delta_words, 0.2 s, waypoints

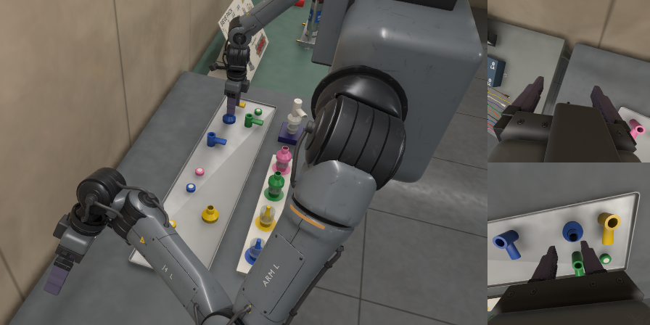R 47 930 1272, 0 100 0, 28 0 96, 46. L -287 788 492, -41 88 -25, 8 31 95, 94. Base. Camera 1010, 6 68 73, 100 -9 0

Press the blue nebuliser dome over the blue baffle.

R left 8 down 9 away 14 tipaway 0 L right 0 tipaway 0 B500500500
